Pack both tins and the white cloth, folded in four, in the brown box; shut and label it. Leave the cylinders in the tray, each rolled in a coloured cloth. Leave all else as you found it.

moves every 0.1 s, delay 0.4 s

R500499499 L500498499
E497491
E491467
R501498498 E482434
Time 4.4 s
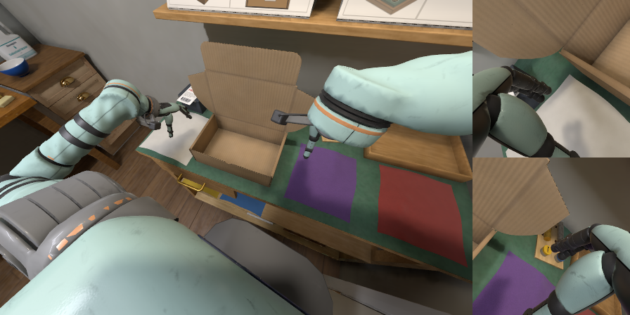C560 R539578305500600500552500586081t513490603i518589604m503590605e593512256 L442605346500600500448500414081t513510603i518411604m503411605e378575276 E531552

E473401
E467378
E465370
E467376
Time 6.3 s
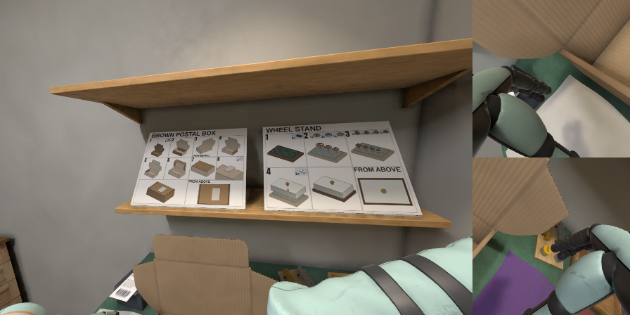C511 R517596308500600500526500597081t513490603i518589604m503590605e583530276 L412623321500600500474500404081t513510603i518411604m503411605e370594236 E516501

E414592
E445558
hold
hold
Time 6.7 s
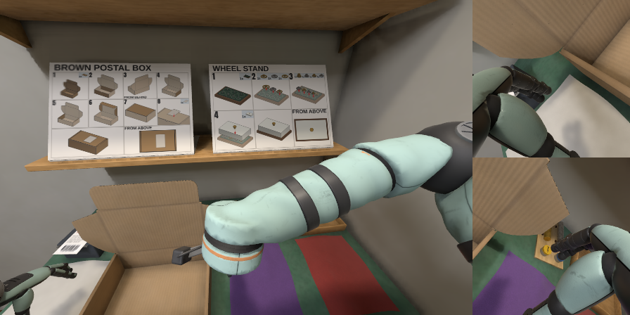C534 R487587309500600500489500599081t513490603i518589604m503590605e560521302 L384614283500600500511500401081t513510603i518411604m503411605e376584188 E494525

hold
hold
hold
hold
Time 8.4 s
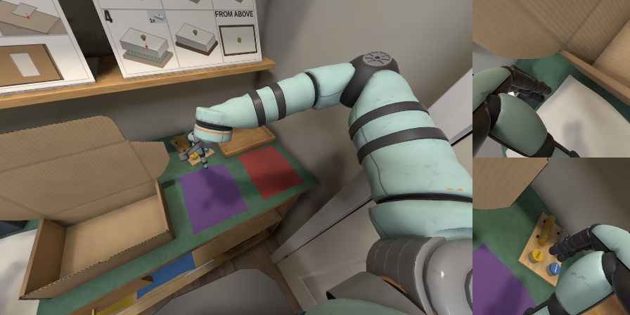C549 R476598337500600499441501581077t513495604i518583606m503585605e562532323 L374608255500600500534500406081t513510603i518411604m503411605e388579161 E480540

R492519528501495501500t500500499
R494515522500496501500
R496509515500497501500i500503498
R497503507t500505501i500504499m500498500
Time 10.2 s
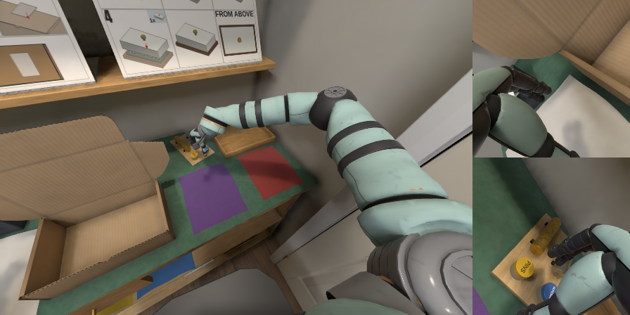C549 R470613359500600500429500571058t513507605i517578607m504577605e555546326 L374608255500600500534500406081t513510603i518411604m503411605e388579161 E480540

R491509506t500502500i500503498m500497500
R487513510i500501499m500497500
R485516510t500505500i500497499m500495500
R487519508
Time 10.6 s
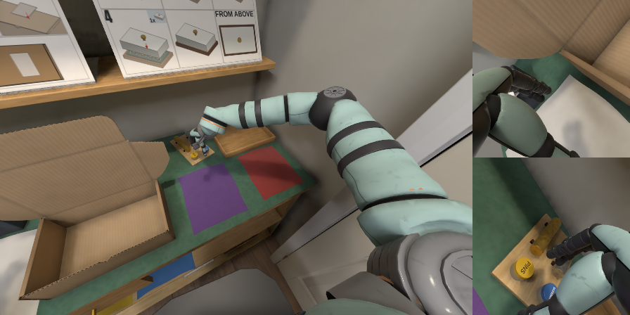C549 R469614360500600500429500571066t513500604i518579607m503579605e554547326 L374608255500600500534500406081t513510603i518411604m503411605e388579161 E480540

R492520506i500496500
R496520504t500504500
R499518501t500501500i500498500
R500513500
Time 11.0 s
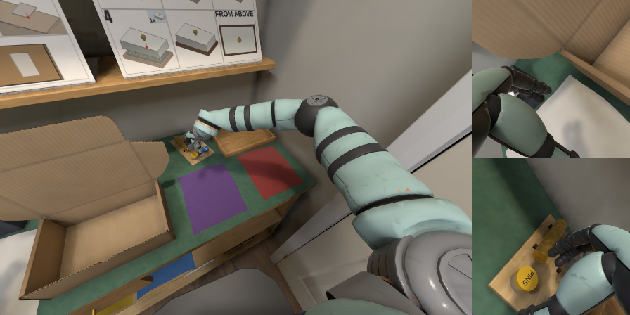C549 R463621364500600500429500571061t513503604i518577605m504575605e546553325 L374608255500600500534500406081t513510603i518411604m503411605e389579161 E480540

R501507500t500499500
R501506499m500502500
hold
hold
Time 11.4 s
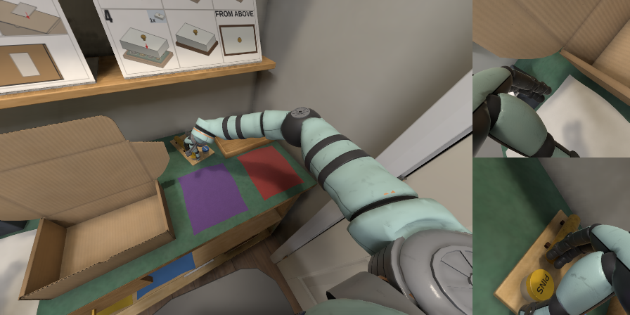C549 R461629365500600500429500571055t513506604i518574605m503573605e542559324 L374608255500600500534500406081t513510603i518411604m503411605e388579161 E480540

Rm500502500
hold
hold
Rt500505500i500494500m500495500
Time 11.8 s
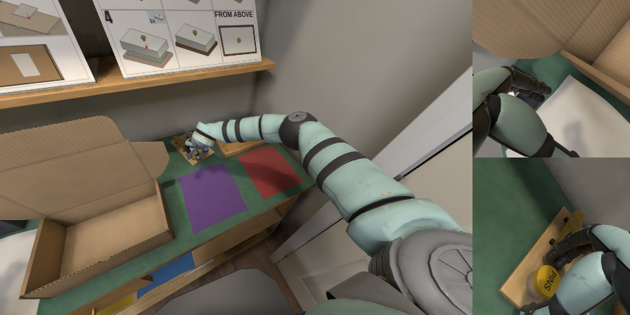C549 R461632365500600500429500571055t513506604i518574605m503573605e542560324 L374608255500600500534500406081t513510603i518411604m503411605e388579161 E480540

hold
Rt500505500i500494500
Rt500505500i500495500m500495500
Rt500504500i500495500m500495500
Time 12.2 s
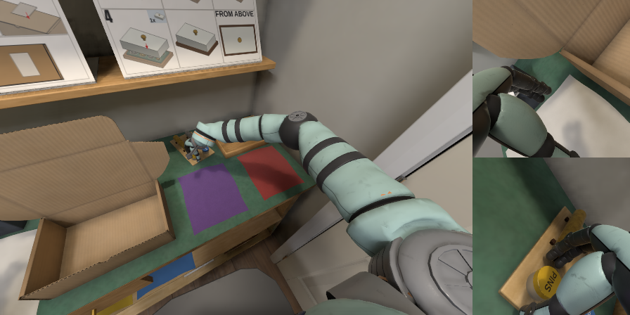C549 R461631365500600500429500571056t513506604i518574605m503575605e542560324 L374608255500600500534500406081t513510603i518411604m503411605e388579161 E480540

Rt500504500i500495500m500495500
Rt500504500i500495500m500495500
Rt500504500i500496500m500495500
Rt500504500i500496500m500495500
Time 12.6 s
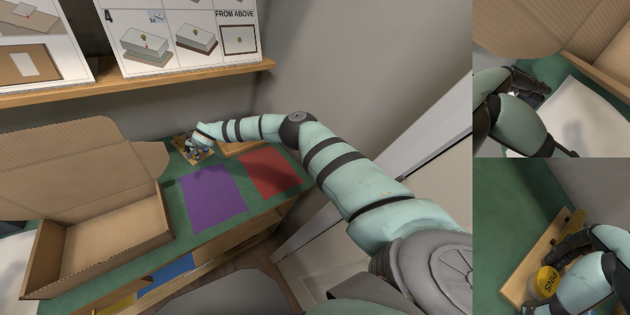C549 R461631365500600500429500571043t513511604i518566605m503568605e542560324 L374608255500600500534500406081t513510603i518411604m503411605e389579161 E480540

Rt500504500i500496500m500495500
Rt500504500i500496500m500495500
Rt500504500i500496500m500495500
Rt499500500i500496500m501500500
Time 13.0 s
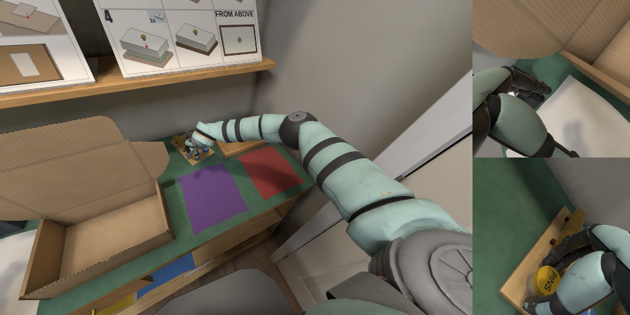C549 R461631365500600500429500571033t513516604i518561605m503562605e542560324 L374608255500600500534500406081t513510603i518411604m503411605e389579161 E480540

Ri500496500m500501500
Rt500505499i500499499m500498499
Rt501512498i500496499m500495499
hold
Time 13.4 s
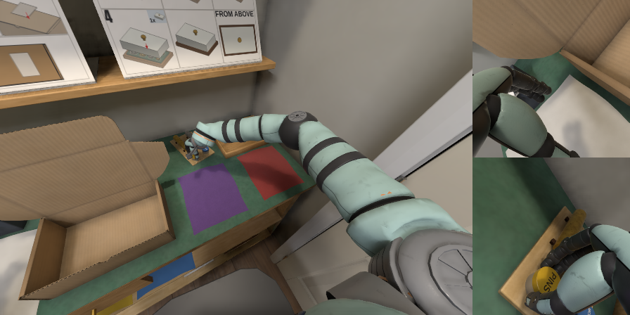C549 R461631365500600500429500571026t513518605i518557605m503558606e542560324 L374608255500600500534500406081t513510603i518411604m503411605e389579161 E480540

Rt501511498i500495499
Rt501511497i499494498m500495498
Rt501511497i499492498m500494498
hold
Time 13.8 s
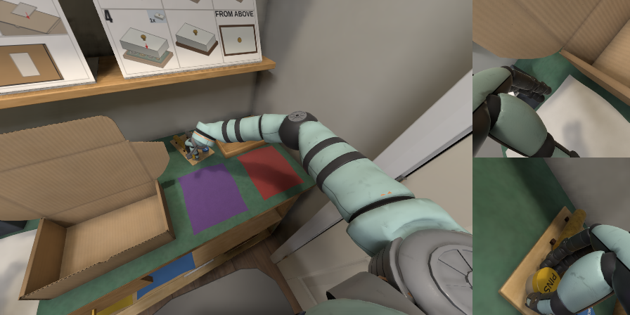C549 R461631365500600500429500571024t513520604i518556605m503558605e542560324 L374608255500600500534500406081t513510603i518411604m503411605e389579161 E480540

hold
R502488498
R503477495500501500500
R505471488500502500500
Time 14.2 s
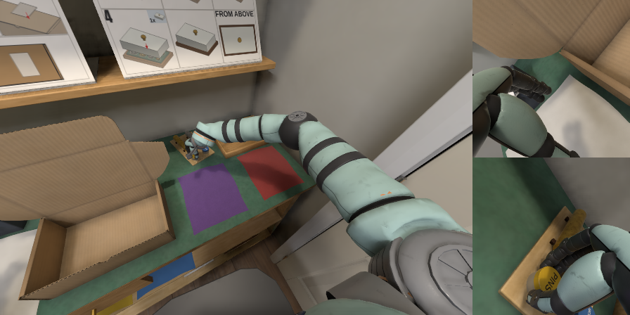C549 R461631365500600500429500571023t514521604i518555605m503557605e542560324 L374608255500600500534500406081t513510603i518411604m503411605e389579161 E480540

R508470479500504500500t500513497
R510475470499505500500t500514497i500492498m500494499
R510480463499505500500t500516496i500491497m500493498e514485501
R511483459500506500500i500490497
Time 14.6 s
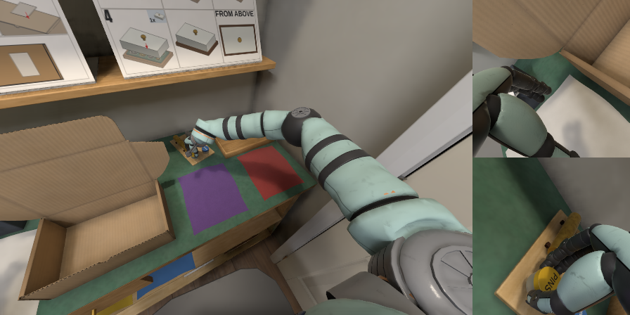C549 R461625364500600500430500572023t514520604i518555605m503557605e545554325 L374608255500600500534500406081t513510603i518411604m503411605e389579161 E480540

R511484458500506500500t500516496
R511484458499506499500i499491497
R510485458499506499500
R504486460499505500500
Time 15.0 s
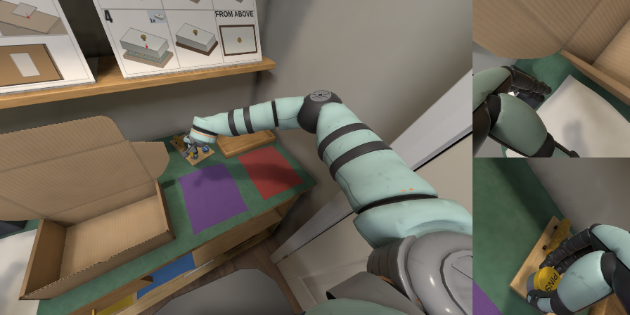C549 R465615350499600501436499577022t513521604i518555605m503557606e551546325 L374608255500600500534500406081t513510603i518411604m503411605e388579161 E480540

R496488462499504500500
R485492465499504499500
R475495467500503499500t500514497i500493498m501494498
R470496470500503500500t500512497i500494498
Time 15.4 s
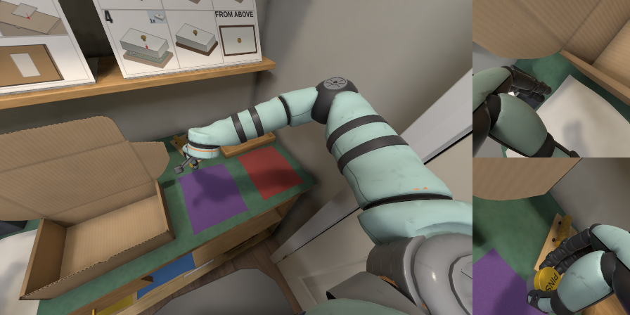C549 R469609332499600501443499582022t513521604i518554605m503557605e552539325 L374608255500600500534500406081t513510603i518411604m503411605e388579161 E480540

R468496471500503500500t500514497i500493498
R467497471500502500500t501516496i499492498
R467498472500502500500i499491497m500493497
R466501476e462509483
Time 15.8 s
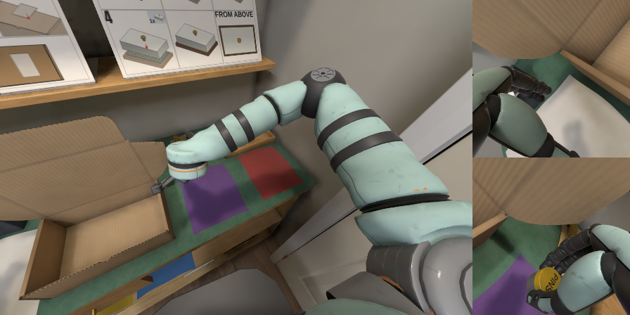C549 R461607318500600500448500585022t513521604i518554605m503557605e536536322 L374608255500600500534500406081t513510603i518411604m503411605e388579162 E480540

R463504480500501501500e461508479
R462507484500501501500e463505476
R464510487500501501500
R472517490
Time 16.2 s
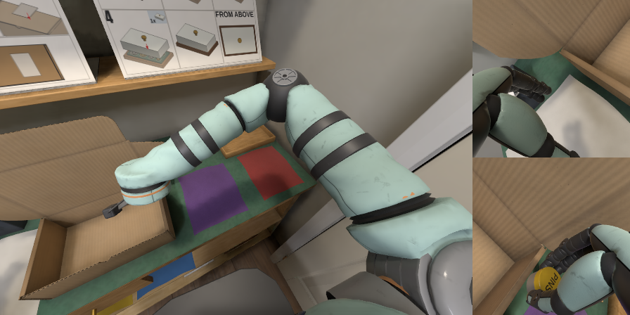C549 R445606306501600500451500587022t513521604i517554605m503557605e518537315 L374608255500600500534500406081t513510603i518411604m503411605e388579162 E480540

R481526493
R491531497
R498533500
R501528501500500501500
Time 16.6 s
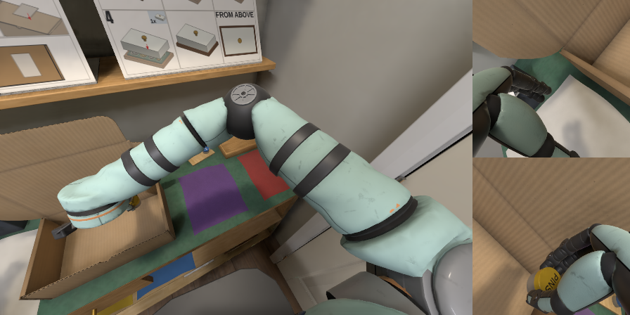C549 R429611299501600500453501588022t513521604i517554605m503556605e504542305 L374608255500600500534500406081t513510603i518411604m503411605e389579162 E480540

R501519500e500521499
R502508499t500514496i500493498m501494498e500515500
R502501499t499511497i500495499m501495499
hold
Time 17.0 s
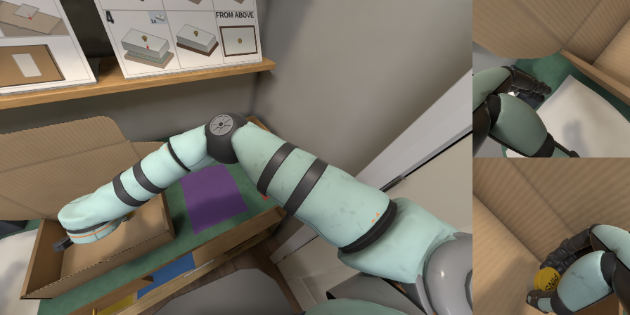C549 R425625298501600500453501588022t513521604i517554605m503556605e500552302 L374608255500600500534500406081t513510603i518411604m503411605e389579162 E480540

hold
R501500500m500494498
R501502500
R501503500
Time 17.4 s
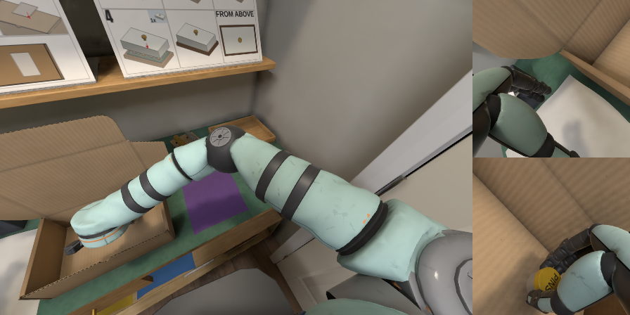C549 R425629297500600500453500588023t513520604i518555605m503557605e501555302 L374608255500600500534500406081t513510603i518411604m503411605e389579162 E480540

R501504499
R501504499
R502504499
R502504499
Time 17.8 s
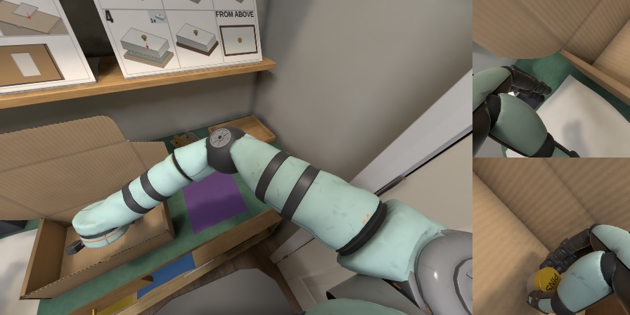C549 R425630298500600500453500588023t512521604i518555605m503557606e501556302 L374608255500600500534500406081t513510603i518411604m503411605e389579162 E480540

R501504500
R501502500
R501498499t501513497i500493498
R501498500t501514497m501494498
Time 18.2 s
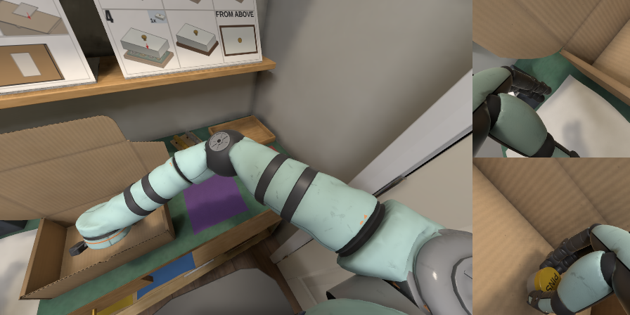C549 R425633298500600500453500588023t512521604i518555605m503557606e501558301 L374608255500600500534500406081t513510603i518411604m503411605e389579162 E480540

hold
hold
hold
hold
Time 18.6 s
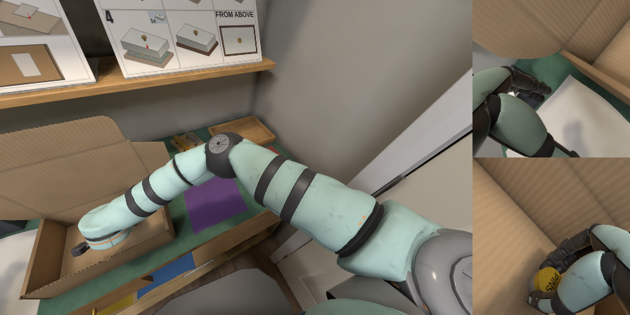C549 R425633298500600500453500588022t512521604i518554605m503557605e500558301 L374608255500600500534500406081t513510603i518411604m503411605e388579162 E480540

Rt501511497i499494498m500495498
Rt500504499i500498499m500498499
Rt500499500i500501500m500501500
Rt500499500i500501500
Rt500498500i500502500m500502500
Rt500498500i500503500m500503500
Rt500495500i500507500m500505500
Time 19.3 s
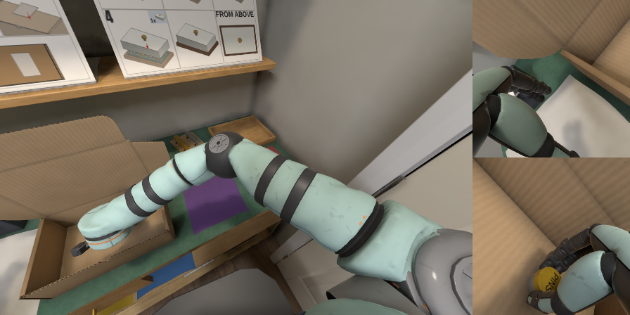C549 R425633298500600500453500588025t513519604i518555605m504558605e500558301 L374608255500600500534500406081t513510603i518411604m503411605e389579162 E480540

Rt500491500i500512500m500510500
hold
hold
hold
hold
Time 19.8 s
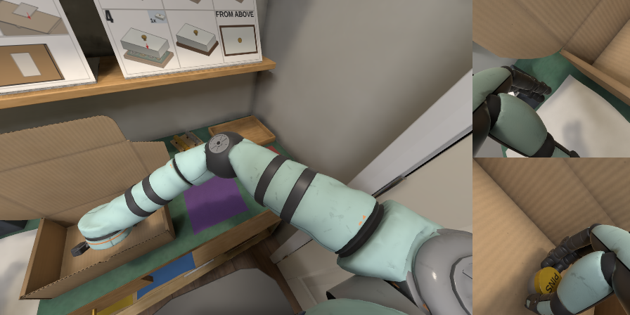C549 R425633298500600500453500588036t512515604i518562605m504563605e500558301 L374608255500600500534500406081t513510603i518411604m503411605e389579162 E480540

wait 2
R502487499
R502475499e498478501
R502466500e499469501
R503459501e503468503
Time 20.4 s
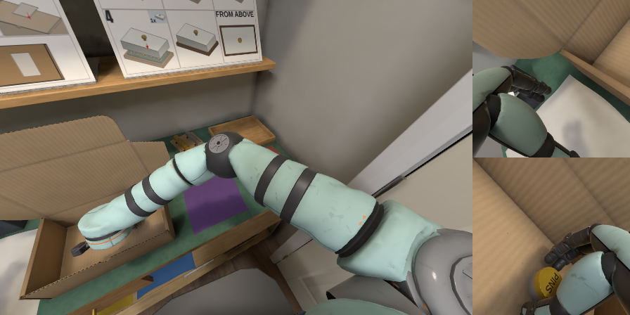C549 R425633298500600500453500588047t512509604i518569605m504569605e500558301 L374608255500600500534500406081t513510603i518411604m503411605e389579162 E480540

R510461503e509472508
R520470506e516477513
R531479510500499500500e525480519
R538486514500498500500e531484522
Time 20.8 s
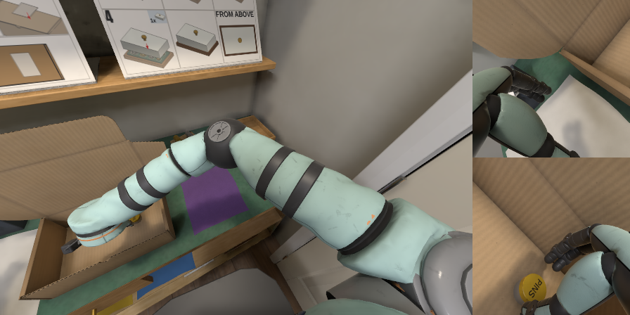C549 R425622298500600500453500588047t512509604i518569605m504569605e501546303 L374608255500600500534500406081t513510603i518411604m503411605e389579162 E480540

R541492518500498499500e534489522
R540495521500498499500e536491520
R539497524500497499500e537495518
R537500527500497499500e540497517
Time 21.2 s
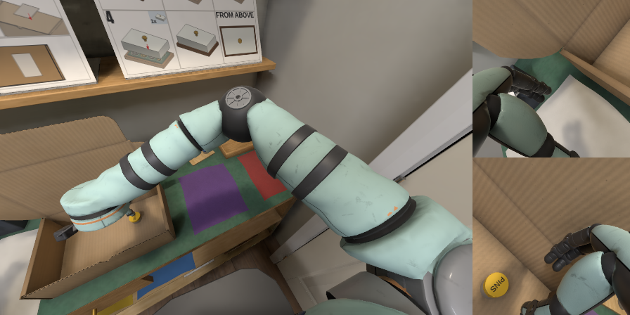C549 R435610301499600500452499588047t512509604i518569605m504569605e512537311 L374608255500600500534500406081t513510603i518411604m503411605e389579162 E480540

R536501528500497499500e541500515
R536501529500497499500
R535501530500497500500
R532501530500497500500
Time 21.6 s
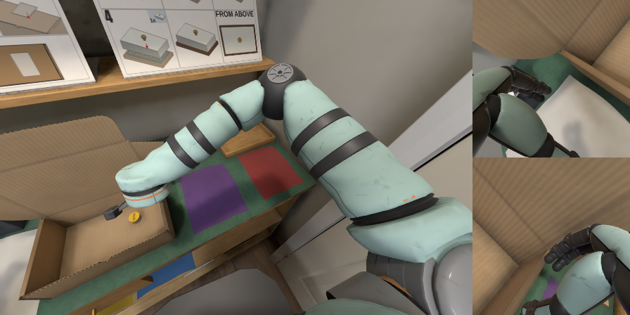C549 R452609311499600501448499585047t512509604i518569605m504569605e529533319 L374608255500600500534500406081t513510603i518411604m503411605e389579162 E480540

R525502533500497500500
R517504537500497500500
R509506541500496500500
R503507543500495500500
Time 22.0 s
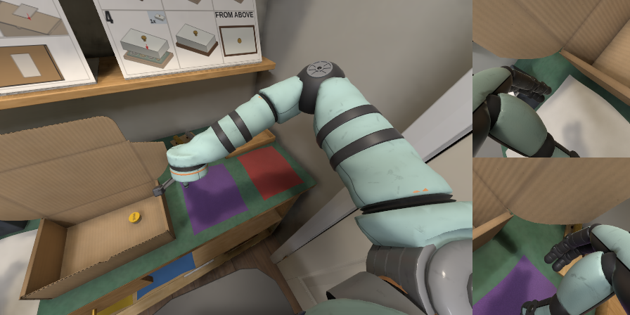C549 R466610325499600500444499583047t512509604i518569605m504569605e548534324 L374608255500600500534500406081t513510603i518411604m503411605e388579161 E480540

R501507543500495500500
R501508544501496500500
R501508544501496500500
R501508543501496501500
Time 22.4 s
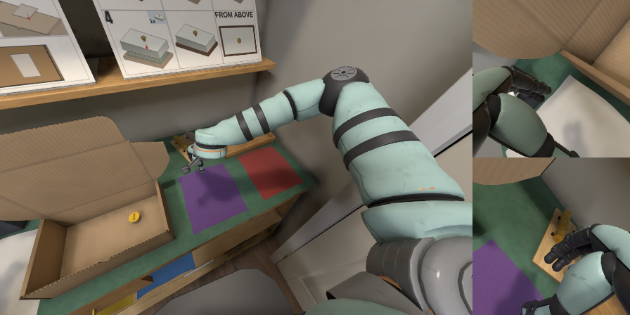C549 R472612342500600500439500579047t512509604i518569605m504569605e555537325 L374608255500600500534500406081t513510603i518411604m503411605e388579162 E480540

R500509539501496501500
R500511533501497500500
R499511523501498500500
R499511514
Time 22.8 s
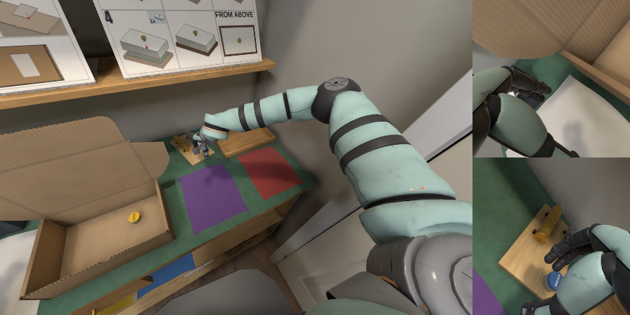C549 R472617362500600500434500575047t512509604i518569605m504569605e553543325 L374608255500600500534500406081t513510603i518411604m503411605e388579161 E480540

R500506506500500501500
hold
hold
R501507499
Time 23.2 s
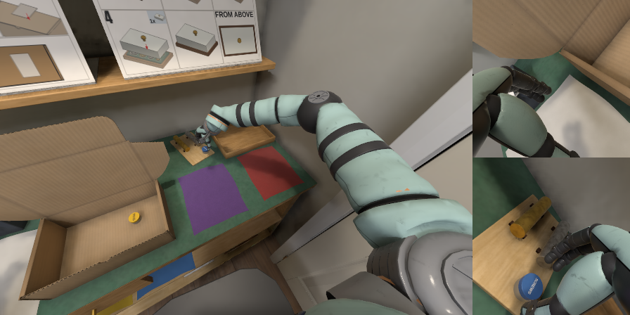C549 R472622375500600500431500572047t512509604i518569605m504569605e548550325 L374608255500600500534500406081t513510603i518411604m503411605e389579161 E480540

R500515500
R500518500
R500516499
R501510499
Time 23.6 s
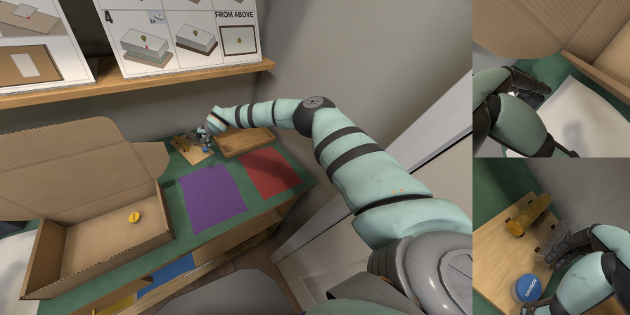C549 R472624376500600500431500572047t512509604i518569605m504569605e548552325 L374608255500600500534500406081t513510603i518411604m503411605e388579161 E480540

R501502499
hold
hold
Rt500504500i500497500m500497500
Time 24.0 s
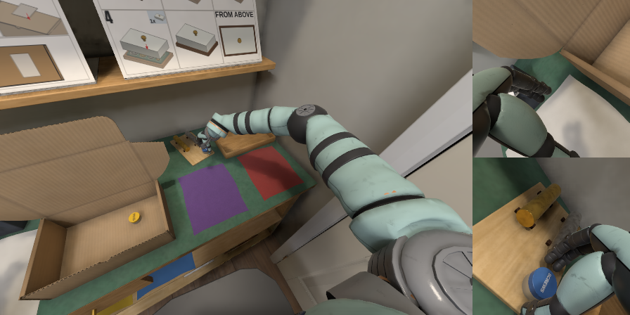C549 R472632376500600500431500572047t512509604i518569605m504569605e546557325 L374608255500600500534500406081t513510603i518411604m503411605e388579161 E480540

Rt500506500i500495500m500495500
hold
Rt500505500i500495500m500495500
Rt500504500i500496500m500495500
Rt500504500i500496500m500495500
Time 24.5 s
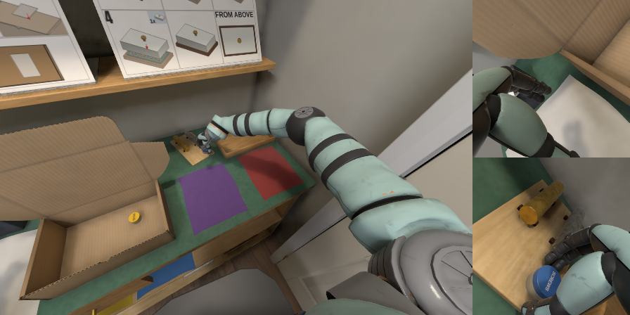C549 R471632376500600500431500572042t513511604i518566605m504567605e546557325 L374608255500600500534500406081t513510603i518411604m503411605e388579161 E480540

Rt500504500i500496500m500495500
Rt500504500i500496500m500495500
Rt500504500m500495500
Rt500499500i500496501m499500500
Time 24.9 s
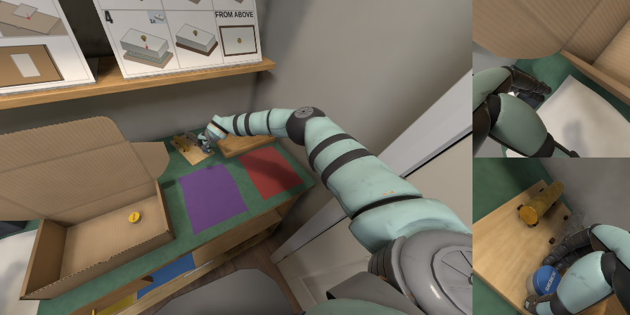C549 R471632376500600500431500572032t513517604i518561605m504561605e546557325 L374608255500600500534500406081t513510603i518411604m503411605e388579161 E480540

Rt500499500
Ri500496500
Rt500502500m500499500
Rt501508499i500495499m501497499
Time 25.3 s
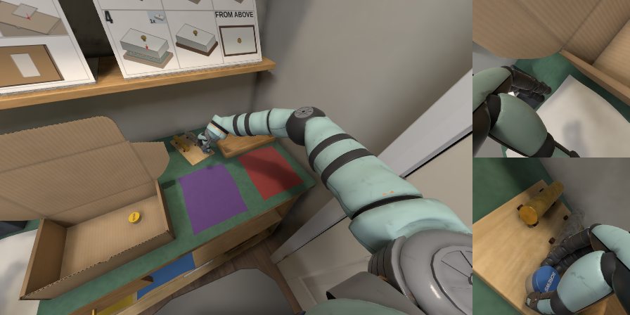C549 R471632376500600500431500572026t513519605i518557605m504557606e546557325 L374608255500600500534500406081t513510603i518411604m503411605e388579161 E480540

Rt501512498i499494498m501496499
Rt501509498i499495499
Rt500509498i499494498m500497499
Rt500511498i500493498m500496499
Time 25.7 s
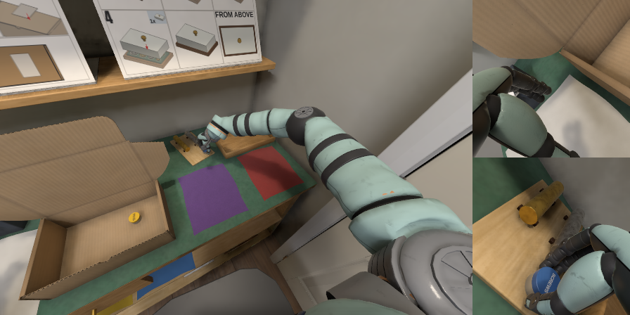C549 R471632376500600500431500572026t513518605i518555606m503557605e546557325 L374608255500600500534500406081t513510603i518411604m503411605e388579161 E480540

Ri500492498
hold
hold
R502488497t501511497
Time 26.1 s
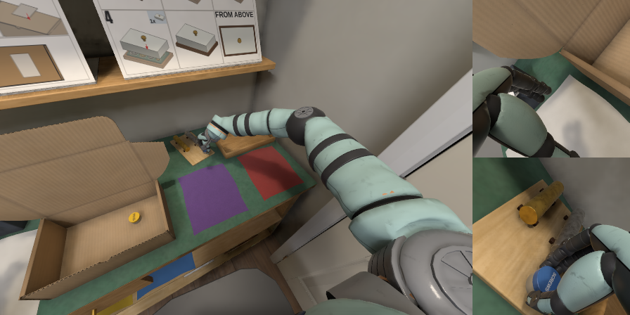C549 R471632376500600500431500572024t513520604i517555605m504557605e546557325 L374608255500600500534500406081t513510603i518411604m503411605e388579161 E480540

R503477494500501500500
R503471487500502500500
R503471478500503500500t501512497
R503476468500504500500t502514497i499491497m500495498
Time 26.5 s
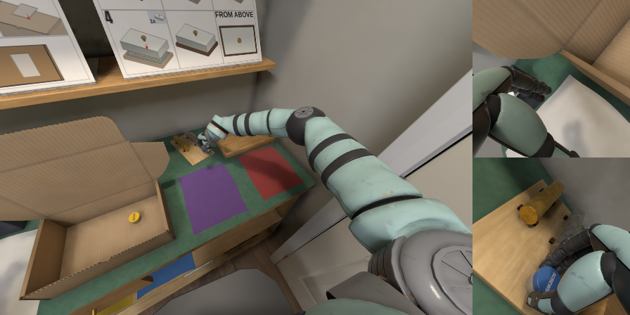C549 R472630376500600500431500572023t512520605i518554606m504557605e546555325 L374608255500600500534500406081t513510603i518411604m503411605e389579161 E480540

R503482460500505500500t502515496i499490497
R502485457499505500500t502516496m500494498
R501486456499504500500m500495498
R501487456499504499500
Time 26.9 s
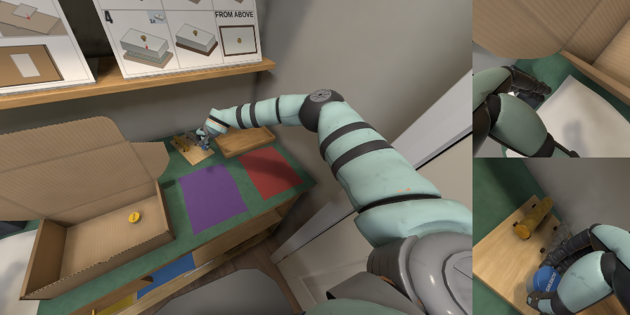C549 R472619367499600501434499575023t513520604i518554606m503557605e552544325 L374608255500600500534500406081t513510603i518411604m503411605e388579161 E480540

R502487456499505499500
R501487455499505500500
R498487456499504500500
R492489459500504499500
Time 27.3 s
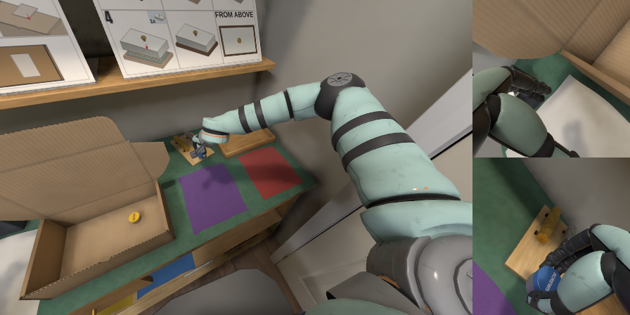C549 R472613348499600501439499580022t513520604i517554605m503556605e555537325 L374608255500600500534500406081t513510603i518411604m503411605e388579161 E480540

R485492462500504499500
R477495465499503500500
R471496467499503500500
R468497468500503500500
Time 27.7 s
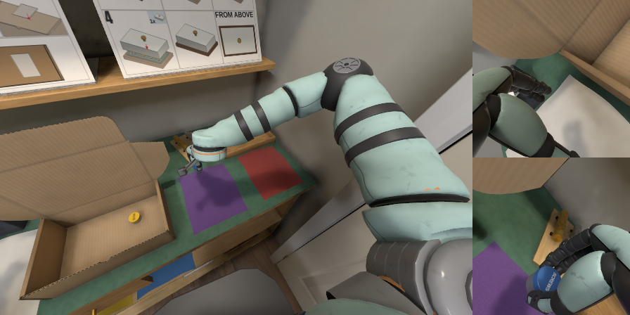C549 R471608330499600501445499584022t513520604i517554605m503556605e550531323 L374608255500600500534500406081t513510603i518411604m503411605e388579162 E480540

R468498470500503500500e460505489
R467500473
R465502478500502500500
R464506483
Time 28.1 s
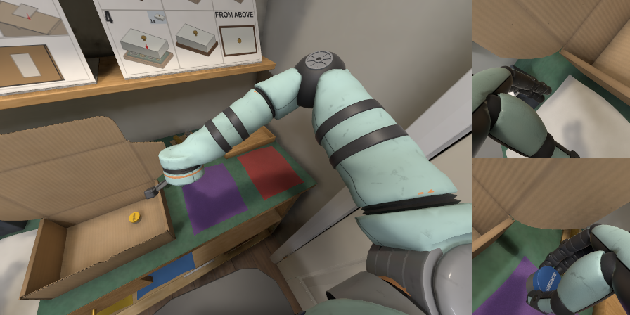C549 R459607315500600501450499586022t513520604i517554605m503556605e533530320 L374608255500600500534500406081t513510603i518411604m503411605e388579162 E480540

R465513487500501501500
R473521492
R482528496
R492533498t500516496
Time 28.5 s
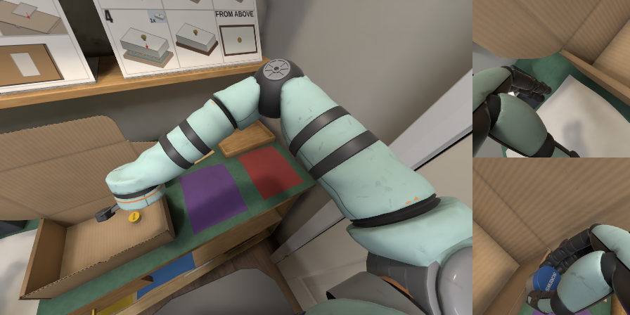C549 R443608305501600500452500588022t513520604i517554605m503556605e516533313 L374608255500600500534500406081t513510603i518411604m503411605e388579162 E480540

R499534499
R502528500
R502519501e499519499
R501509500t501513497i500491497m501496499
